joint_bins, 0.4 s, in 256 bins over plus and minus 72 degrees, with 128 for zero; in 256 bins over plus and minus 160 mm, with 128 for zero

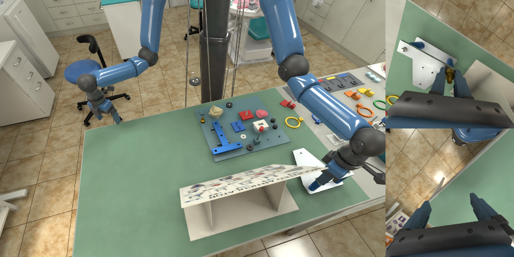R joints 24 15 88 0 -103 -24, 492 -396 66, 0 0 -100, 0 100 0, 94. L joints 34 43 51 0 -94 -163, 570 551 115, 0 0 -100, 78 -62 0, 23. Torso joints 770. Base. Camera 957 211 761, -58 -21 -79, -29 96 -4

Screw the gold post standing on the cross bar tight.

128 128 128 128 128 128 255 128 128 127 128 129 136 104 128 128 128 128
